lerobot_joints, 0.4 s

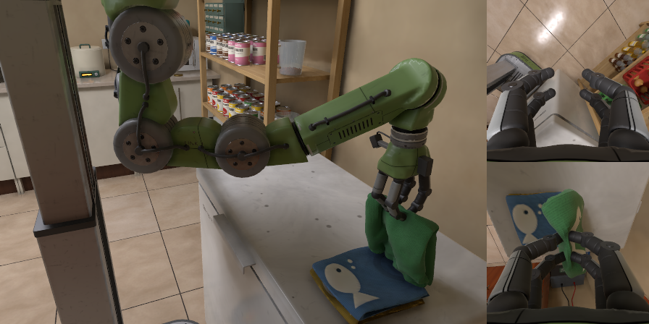R joints 23 -9 84 43 125 145 99, 511 -363 190, 12 1 -99, 99 3 12, 1, tips 18 -10 144, 18 7 143, -18 9 144, -18 -9 144. L joints 84 -27 82 61 123 144 -95, 124 591 136, 1 9 -100, 71 71 7, 40, tips 18 28 147, 18 -28 147, -18 -28 147, -18 28 147. Torso joints 767. Base. Camera 3 -798 560, 33 85 -42, 93 -36 1
{"right_j1.pos": 22.8, "right_j2.pos": -8.8, "right_j3.pos": 83.9, "right_j4.pos": 42.8, "right_j5.pos": 125.4, "right_j6.pos": 145.2, "right_j7.pos": 98.8, "right_grip.pos": 1, "right_thumb_x.pos": 17.7, "right_thumb_y.pos": -10.0, "right_thumb_z.pos": 144.1, "right_index_x.pos": 18.4, "right_index_y.pos": 6.9, "right_index_z.pos": 143.2, "right_middle_x.pos": -18.4, "right_middle_y.pos": 8.8, "right_middle_z.pos": 143.7, "right_ring_x.pos": -18.4, "right_ring_y.pos": -8.8, "right_ring_z.pos": 143.7, "left_j1.pos": 83.8, "left_j2.pos": -26.7, "left_j3.pos": 81.8, "left_j4.pos": 60.8, "left_j5.pos": 123.2, "left_j6.pos": 143.6, "left_j7.pos": -95.3, "left_grip.pos": 32, "left_thumb_x.pos": 18.1, "left_thumb_y.pos": 28.1, "left_thumb_z.pos": 146.6, "left_index_x.pos": 18.4, "left_index_y.pos": -28.1, "left_index_z.pos": 146.9, "left_middle_x.pos": -18.4, "left_middle_y.pos": -27.6, "left_middle_z.pos": 146.7, "left_ring_x.pos": -18.4, "left_ring_y.pos": 28.0, "left_ring_z.pos": 146.8, "t1.pos": 766.8, "forward.pos": 0.0, "left.pos": 0.0, "turn_left.pos": 0.0}

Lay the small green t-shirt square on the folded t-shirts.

{"right_j1.pos": 25.1, "right_j2.pos": -18.9, "right_j3.pos": 85.3, "right_j4.pos": 52.6, "right_j5.pos": 128.4, "right_j6.pos": 143.1, "right_j7.pos": 99.0, "right_grip.pos": 0, "right_thumb_x.pos": 18.4, "right_thumb_y.pos": 10.8, "right_thumb_z.pos": 132.3, "right_index_x.pos": 18.4, "right_index_y.pos": -20.4, "right_index_z.pos": 126.6, "right_middle_x.pos": -18.4, "right_middle_y.pos": -20.3, "right_middle_z.pos": 126.0, "right_ring_x.pos": -18.4, "right_ring_y.pos": 20.4, "right_ring_z.pos": 126.5, "left_j1.pos": 83.7, "left_j2.pos": -26.7, "left_j3.pos": 81.8, "left_j4.pos": 60.8, "left_j5.pos": 123.2, "left_j6.pos": 143.6, "left_j7.pos": -95.3, "left_grip.pos": 32, "left_thumb_x.pos": 18.1, "left_thumb_y.pos": 28.1, "left_thumb_z.pos": 146.6, "left_index_x.pos": 18.4, "left_index_y.pos": -28.1, "left_index_z.pos": 146.9, "left_middle_x.pos": -18.4, "left_middle_y.pos": -27.7, "left_middle_z.pos": 146.6, "left_ring_x.pos": -18.4, "left_ring_y.pos": 28.1, "left_ring_z.pos": 146.7, "t1.pos": 766.8, "forward.pos": 0.0, "left.pos": -0.2, "turn_left.pos": 0.0}
